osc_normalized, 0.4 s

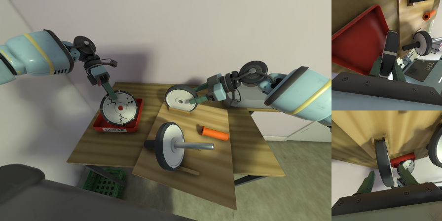R 618 -30 841, 7 78 -62, -100 9 1, 67. L 544 313 834, -38 -52 -76, -45 -62 64, 28. Base. Head 12 49. Camera 234 16 1159, 65 13 -75, 20 -98 0

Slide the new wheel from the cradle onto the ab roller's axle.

[0.006, 0.049, -0.035, -0.001, 0.004, 0.003, 1.00, 0.000, 0.000, -0.059, 0.000, 0.000, 0.000, 0.99, 0.000, 0.000, 0.000, 0.000, 0.000]
